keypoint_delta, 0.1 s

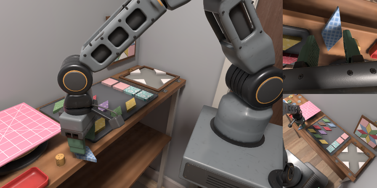R -125 366 403, 1 100 0, -19 1 -98, 46. Camera 409, 4 47 88, 100 -7 0

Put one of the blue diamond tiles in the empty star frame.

R499503500500499499500499499
